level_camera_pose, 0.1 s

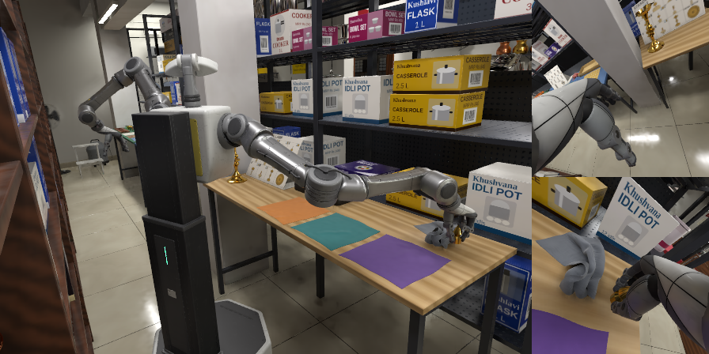R 596 535 1008, 3 100 2, 93 -3 37, 18, tips 16 34 134, 26 68 135, 7 69 135, -11 47 60. L -810 326 1745, 0 100 0, -55 0 -84, 104, tips 9 10 133, 25 -112 135, 7 -113 135, -11 -113 131. Base. Camera 597, -2 28 96, 100 6 0
R649634502503600502593497537018t500500500i500500500m500500500r500500500 L298581686500600500445500416104t500500500i500500500m500500500r500500500 B500500500

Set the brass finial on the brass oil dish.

R646625507503600502592497540004t501519494i498491497m499490496 L297581686500600500445500416104
